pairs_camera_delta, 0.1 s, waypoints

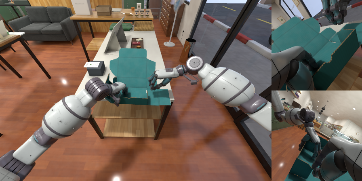R 112 -19 671, -40 62 67, -91 -36 -21, 0, tips 21 50 152, 30 65 154, 6 63 154. L -96 48 717, 4 60 80, -41 74 -53, 83, tips 22 -5 153, 30 -109 155, 6 -109 154. Base. Head 0 47. Camera 1373, 0 -68 -73

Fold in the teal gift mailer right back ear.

R: position x=+70 y=-58 z=+55 rotation rx=+0.3 ry=+4.0 rz=+12.4 thumb thumb_x=+1 thumb_y=+2 thumb_z=-1 index index_x=-1 index_y=-2 index_z=-1 middle middle_x=+0 middle_y=+0 middle_z=+0 | L: position x=+0 y=+7 z=+7 rotation rx=-2.1 ry=-0.6 rz=+0.6 grip=-15 thumb thumb_x=-1 thumb_y=-4 thumb_z=+0 index index_x=+0 index_y=+2 index_z=+0 middle middle_x=+0 middle_y=+1 middle_z=+1 | base forward=+0 left=+0 turn_left=+0.0 | head pan=-0.1 tilt=+0.0
